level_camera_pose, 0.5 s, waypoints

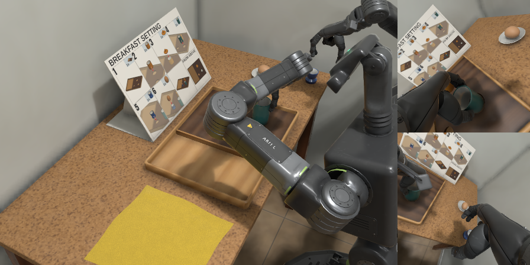R 416 728 1213, -1 100 0, -77 0 64, 71, tips 15 4 125, 24 89 125, 6 89 125, -10 40 66, -21 39 59. L 205 845 1108, 0 100 0, 77 0 -64, 51, tips 15 -14 124, 24 -79 125, 6 -81 125, -10 -43 56, -22 -42 51. Base. Camera 1732, 0 66 75, 100 0 0
R604682553499600500423500564071t500500500i500500500m500500500r500500500l500500500 L551711527500600500577500436051t500500500i500500500m500500500r500500500l500500500 B500500500

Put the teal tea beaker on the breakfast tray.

R604682553499600500423500564070t500501500l500500499 L551713527500600500577500436064t500508500i500492500m500493500r500501501l501501501
